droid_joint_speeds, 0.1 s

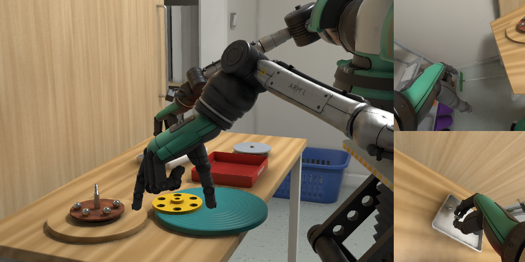R joints 53 89 -77 87 55 -37 60, 434 -609 861, -2 0 -100, 78 -63 -2, 11, tips 15 34 124, 24 60 125, 6 59 126, -10 42 58, -22 41 53. L joints 43 67 -44 136 44 -82 59, 421 200 1002, 0 0 -100, -100 0 0, 64, tips 15 7 124, 15 -100 125, 6 -44 74, -10 -40 66, -21 -39 60. Torso joints 308. Base. Camera 423 933 1292, -5 -97 -25, -100 5 -1

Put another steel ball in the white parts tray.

[-0.11, -0.19, -0.07, -0.21, -0.15, 0.17, 0.15, 1.00, 0.000, 0.000, 0.000, 0.000, 0.000, 0.000, 0.000, 0.000, 0.000, 0.000, 0.000, 0.000, 0.000, 0.000, 0.000, 0.01, -0.01, -0.01, -0.01, 0.00, -0.01, 0.00, 0.34, 0.000, 0.000, 0.000, 0.000, 0.000, 0.000, 0.000, 0.000, 0.000, 0.000, 0.000, 0.000, 0.000, 0.000, 0.000, 0.000, 0.000, 0.000, 0.00]
